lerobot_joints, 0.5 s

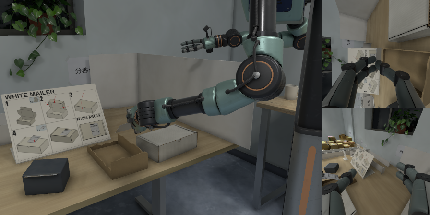R joints -34 42 137 12 -17 103, 457 -220 440, 90 39 -20, 42 -89 16, 92, tips 0 -55 146, 12 54 147, -12 54 147. L joints -14 17 87 91 -40 -83, 480 207 187, 69 -60 -40, -37 18 -91, 0, tips 0 5 146, 12 -8 146, -12 -6 146. Torso joints 905. Base. Camera -51 953 495, 46 -85 -27, -88 -48 -1
{"right_j1.pos": -34.1, "right_j2.pos": 42.1, "right_j3.pos": 137.1, "right_j4.pos": 11.9, "right_j5.pos": -16.6, "right_j6.pos": 102.9, "right_grip.pos": 73, "right_thumb_x.pos": 0.0, "right_thumb_y.pos": -54.9, "right_thumb_z.pos": 145.7, "right_index_x.pos": 11.5, "right_index_y.pos": 54.1, "right_index_z.pos": 146.8, "right_middle_x.pos": -11.5, "right_middle_y.pos": 54.1, "right_middle_z.pos": 146.8, "left_j1.pos": -14.2, "left_j2.pos": 17.4, "left_j3.pos": 87.0, "left_j4.pos": 91.3, "left_j5.pos": -39.6, "left_j6.pos": -82.9, "left_grip.pos": 0, "left_thumb_x.pos": 0.0, "left_thumb_y.pos": 5.4, "left_thumb_z.pos": 145.6, "left_index_x.pos": 11.5, "left_index_y.pos": -8.0, "left_index_z.pos": 146.2, "left_middle_x.pos": -11.5, "left_middle_y.pos": -6.4, "left_middle_z.pos": 146.1, "t1.pos": 904.7, "forward.pos": 0.0, "left.pos": 0.0, "turn_left.pos": 0.0}

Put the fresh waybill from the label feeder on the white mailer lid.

{"right_j1.pos": -33.9, "right_j2.pos": 41.8, "right_j3.pos": 137.1, "right_j4.pos": 12.6, "right_j5.pos": -16.7, "right_j6.pos": 102.0, "right_grip.pos": 73, "right_thumb_x.pos": 0.0, "right_thumb_y.pos": -55.1, "right_thumb_z.pos": 145.7, "right_index_x.pos": 11.5, "right_index_y.pos": 54.4, "right_index_z.pos": 146.7, "right_middle_x.pos": -11.5, "right_middle_y.pos": 54.4, "right_middle_z.pos": 146.8, "left_j1.pos": -14.1, "left_j2.pos": 17.4, "left_j3.pos": 86.9, "left_j4.pos": 91.3, "left_j5.pos": -39.7, "left_j6.pos": -82.9, "left_grip.pos": 0, "left_thumb_x.pos": 0.0, "left_thumb_y.pos": -5.4, "left_thumb_z.pos": 140.0, "left_index_x.pos": 11.5, "left_index_y.pos": -0.3, "left_index_z.pos": 142.8, "left_middle_x.pos": -11.5, "left_middle_y.pos": 2.8, "left_middle_z.pos": 142.0, "t1.pos": 904.7, "forward.pos": -40.9, "left.pos": -135.1, "turn_left.pos": 2.1}
